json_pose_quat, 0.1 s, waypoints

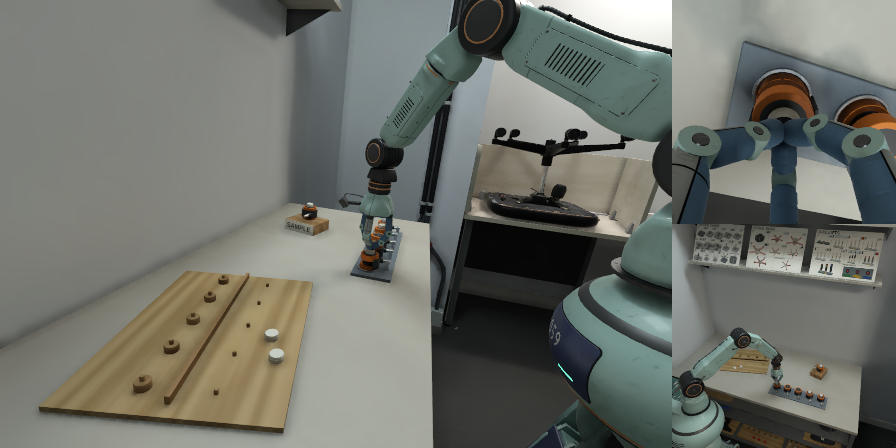R 449 -336 81, 2 -1 -100, -21 -98 0, 0, tips 0 -8 143, 6 4 143, -7 4 143. Base. Camera 341 527 391, 23 -93 -29, -96 -26 9
{"arm": {"position": [0.449, -0.336, 0.081], "rotation": [0.003, 0.994, -0.105, 0.010], "gripper": 0.000, "thumb": [0.000, -0.008, 0.143], "index": [0.006, 0.004, 0.143], "middle": [-0.007, 0.004, 0.143]}, "base": [0.000, 0.000, 0.000]}

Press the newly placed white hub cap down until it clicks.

{"arm": {"position": [0.449, -0.336, 0.069], "rotation": [0.003, 0.994, -0.104, 0.010], "thumb": [0.000, 0.000, 0.139], "index": [-0.006, -0.004, 0.136], "middle": [0.004, -0.002, 0.136]}}
